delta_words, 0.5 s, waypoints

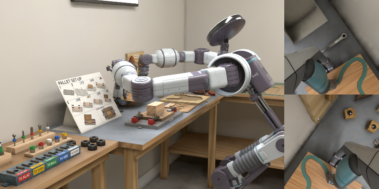R -38 491 2699, -33 65 -69, 30 76 57, 9, tips 22 42 153, 34 73 155, 9 70 155. L -122 490 2485, 34 64 69, 29 -77 57, 11, tips 22 -42 153, 34 -74 155, 9 -72 155. Base. Camera 555, 0 18 98, 100 1 0

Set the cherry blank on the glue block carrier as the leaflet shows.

R right 4 up 29 near 2 close 9t501516495i498490497m499493496 L right 4 up 30 near 1 close 7t500492500i500499500m500500500 B500500500
